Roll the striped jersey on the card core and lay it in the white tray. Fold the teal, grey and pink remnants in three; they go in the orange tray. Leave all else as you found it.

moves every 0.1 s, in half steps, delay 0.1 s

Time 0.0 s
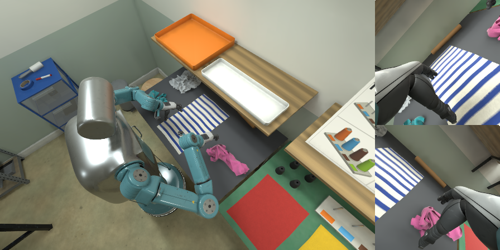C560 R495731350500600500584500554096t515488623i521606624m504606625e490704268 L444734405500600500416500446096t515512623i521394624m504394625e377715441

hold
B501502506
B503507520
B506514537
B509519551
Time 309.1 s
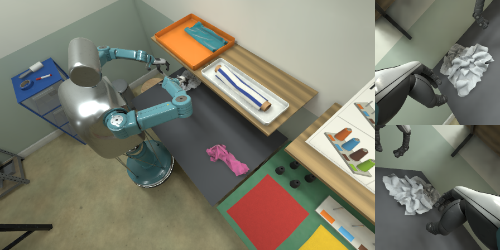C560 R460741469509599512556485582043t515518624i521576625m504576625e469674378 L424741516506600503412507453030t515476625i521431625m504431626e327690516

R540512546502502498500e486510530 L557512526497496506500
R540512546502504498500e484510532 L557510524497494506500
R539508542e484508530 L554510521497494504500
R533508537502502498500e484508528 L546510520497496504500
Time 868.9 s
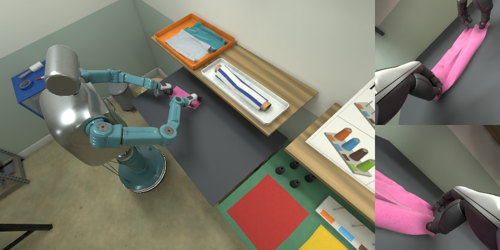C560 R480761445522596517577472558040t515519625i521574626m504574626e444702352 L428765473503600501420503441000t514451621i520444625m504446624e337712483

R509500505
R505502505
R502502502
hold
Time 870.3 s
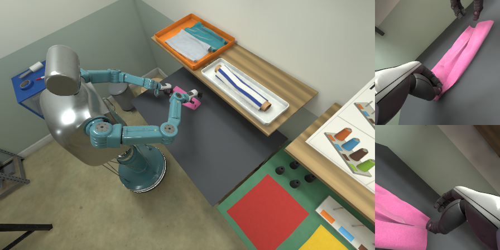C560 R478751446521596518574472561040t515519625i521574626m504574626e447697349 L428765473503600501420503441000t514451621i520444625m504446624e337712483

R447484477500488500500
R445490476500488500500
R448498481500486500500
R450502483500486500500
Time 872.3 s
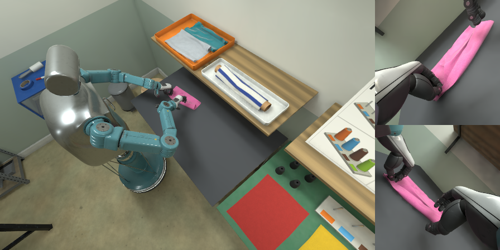C560 R455751437515596522555473579046t515516625i521577626m504577626e448698336 L428765473503600501420503441000t514451621i520444625m504446624e337712483

R533502508493498505500e512478516
R533504510493498505500e512478516
R533504510494498503500e508482517
R531504510494498503500
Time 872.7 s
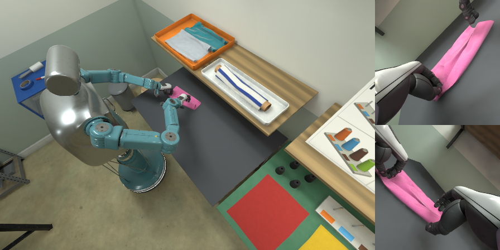C560 R462752439512598517555479581046t515516625i521577626m504577626e450694340 L428765473503600501420503440000t514451621i520444625m504446624e337712483

R529506510493498505500
R531508510493498505500
R529514512493500505500
R527520512493500505500
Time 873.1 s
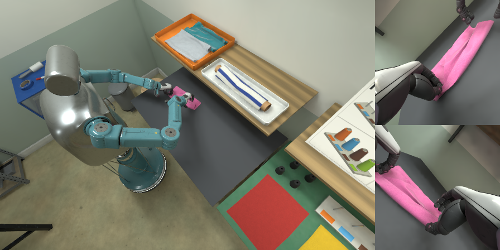C560 R468754441508599512554485583046t515516625i521577626m504577626e451691344 L428765473503600501420503441000t514451621i520444625m504446624e337712483

R519526507493500505500
R509526505496500503500
R502528502496500501500
R500528500
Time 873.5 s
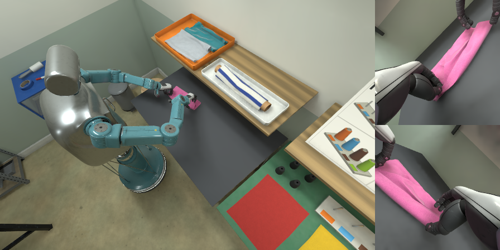C560 R470759442505600508555490583046t515516625i521577626m504577626e450692348 L428765473503600501420503441000t514451621i520444625m504446624e337712483

R500522500
R500518500
R502510502500500502500
hold
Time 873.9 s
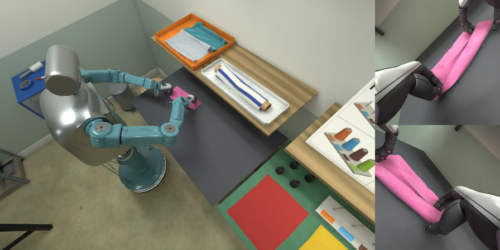C560 R470763442505600508555491583046t515516625i521577626m504577626e449694349 L428765473503600501420503441000t514451621i520444625m504446624e337712483

hold
R500500500
hold
Rt500504499i500497499m500499499
Rt500510498i500493499m500497499
Rt500505500i500495500m500495500
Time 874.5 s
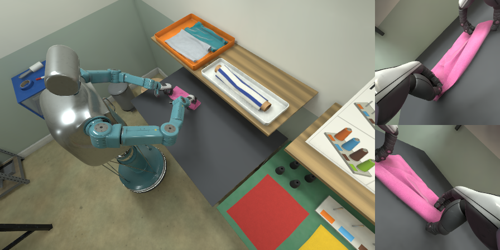C560 R470763442505600508555491583040t515520624i521574625m504576625e449694349 L428765473503600501420503441000t514451621i520444625m504446624e337712483

R502500502t500507499i500496500m500498500
Rt501516497i499490498m501494499
Rt502526492i499483495m501491497
Rt502519495i499488497m500492498
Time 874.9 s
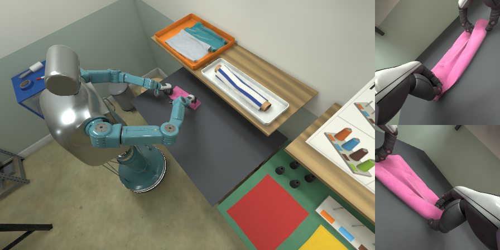C560 R471763442505600508555491583014t516536621i521562623m504569624e449694349 L428765473503600501420503441000t514451621i520444625m504446624e337712483

Rt501513496i500491498m500493499
Rt500501500i500498500
R502502502t500505499i500494499m500495500
Rt500502500i500496499m500497500
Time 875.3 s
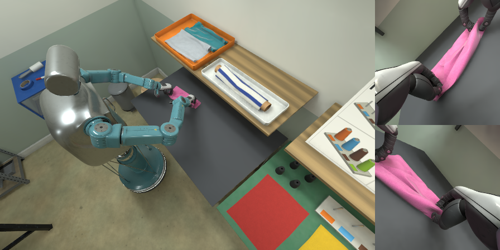C560 R471763442505600508555491583002t517543620i521558623m504562623e449694350 L428765473503600501420503441000t514451621i520444625m504446624e337712483

Rt501510496i500491497m500495499
R502500502t501510497i500491498
Rt501513495i500488497m500495499
Rt501515494i499487496m500494499
Ri499486495
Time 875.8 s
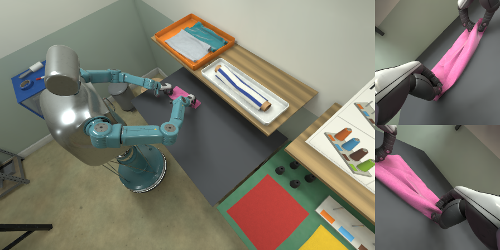C560 R471763443505600508555491583000t517543621i521557624m504558624e449694350 L428765473503600501420503441000t514451621i520444625m504446624e337712483

Rt501517493i499486494m500493498
R502502502t501518492i499485493
Ri499484494
R502500502t502519492m501493497
hold
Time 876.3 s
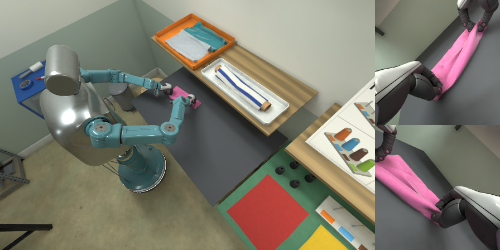C560 R471763443505600508555491583000t517543621i521557625m504558624e449694350 L428765473503600501420503441000t514451621i520444625m504446624e337712483

Ri499483493m500493497
Rt501520491m500492497
hold
Ri499482492
Rm500492496
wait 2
R500500498500502498500
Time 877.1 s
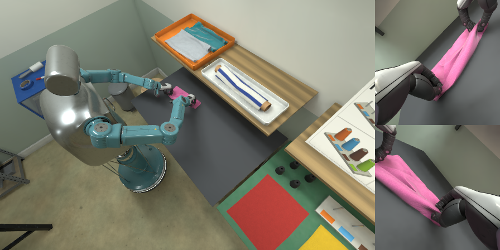C560 R471763443505600508555491583000t516543622i520558625m504557624e449694350 L428765473503600501420503441000t514451621i520444625m504446624e337712483

R499496496500504498500
R495492493502506498500
R493490489503508496500
R489490488504508497500
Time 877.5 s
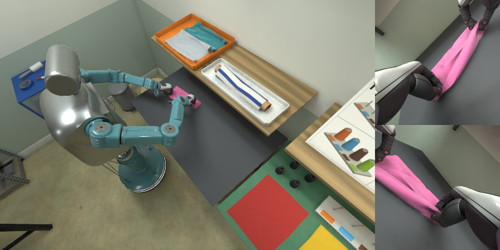C560 R470761442507599509558489581000t516543622i520558625m504557624e449694348 L428765473503600501420503441000t514451621i520444625m504446624e337712483

R490488487504510497500
R490488487504510497500e502500482
R488490486504510497500
R488492486504510497500
